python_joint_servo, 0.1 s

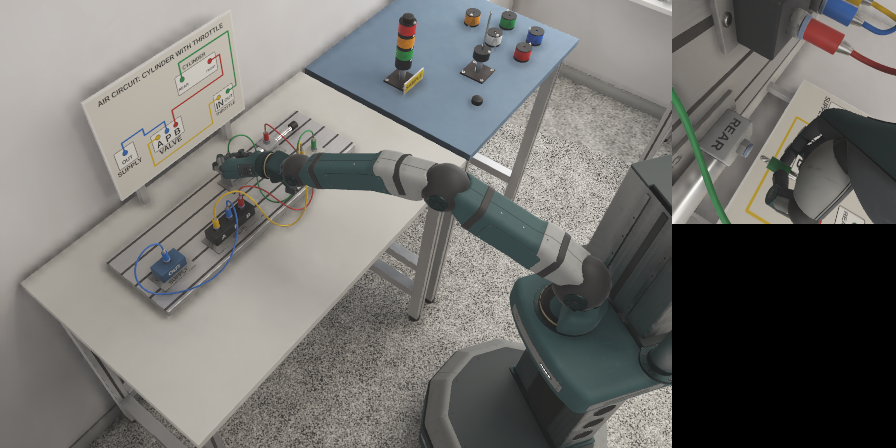R joints 43 60 54 -10 -80, 679 -618 958, 14 -94 -30, 99 15 0, 1, tips 18 35 106, 18 56 108, 7 45 63. Torso joints 528. Base. Camera 748 518 2095, -18 -59 -79, -96 29 0
arm.servo_j([0.750, 1.055, 0.936, -0.178, -1.389])
arm.gripper.move(0.001)
arm.move_thumb(0.018, 0.035, 0.106)
arm.move_index(0.018, 0.056, 0.108)
arm.move_middle(0.007, 0.045, 0.063)
torso.move(0.528)
base.move(0.000, 0.000, 0.000)

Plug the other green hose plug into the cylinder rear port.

arm.servo_j([0.750, 1.063, 0.938, -0.190, -1.413])
arm.gripper.move(0.000)
arm.move_thumb(0.021, 0.055, 0.093)
arm.move_index(0.024, 0.036, 0.093)
